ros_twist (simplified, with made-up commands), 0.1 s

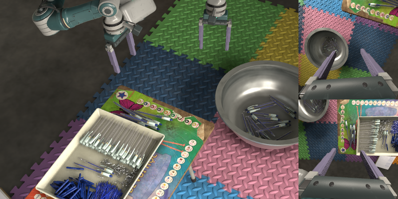R 350 -64 562, 6 11 -99, 67 -74 -5, 80. L 290 268 483, 16 -4 -99, -40 -92 -2, 80. Camera 1512 -222 1709, -64 13 -76, 25 97 -5

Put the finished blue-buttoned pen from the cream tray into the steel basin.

right_twist: {linear: {x: 0.125, y: -0.121, z: -0.070}, angular: {x: -0.08, y: -0.31, z: 0.14}}
right_gripper: {position: 0.040}
left_twist: {linear: {x: 0.000, y: 0.000, z: 0.000}, angular: {x: 0.00, y: 0.00, z: 0.00}}
left_gripper: {position: 0.080}
